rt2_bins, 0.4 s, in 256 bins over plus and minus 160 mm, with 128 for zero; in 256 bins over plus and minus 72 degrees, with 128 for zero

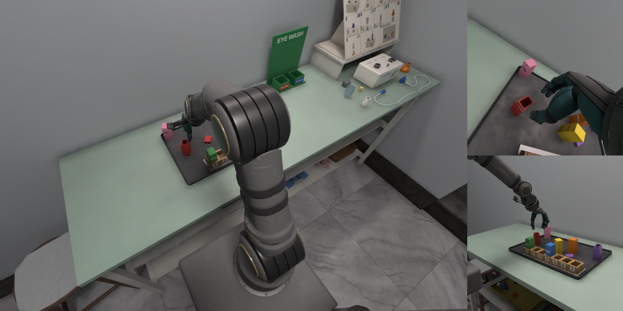R 532 -10 105, -1 17 -99, 97 -23 -5, 42, tips 13 12 105, 17 66 105, 4 67 106. Base. Camera 3 120 666, 51 -31 -80, -52 -86 0

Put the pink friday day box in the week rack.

0 193 156 127 114 129 107 122 128 128 128 128 128 128 128 128 128 128 128 128
